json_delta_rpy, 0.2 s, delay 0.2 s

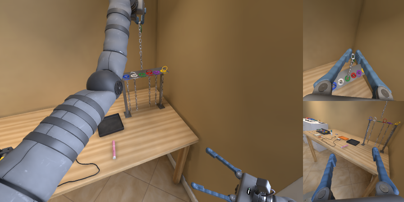R 381 -121 219, 45 88 -12, 86 -39 33, 124. L 865 233 650, 91 4 -41, 4 -100 0, 11. Camera 106 17 702, 79 16 -59, 20 -98 0

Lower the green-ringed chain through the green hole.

{"left": {"position": {"x": 0.0, "y": -0.1, "z": -16.3}, "rotation": {"roll": -0.1, "pitch": 0.2, "yaw": 0.0}, "grip": 0.00}}
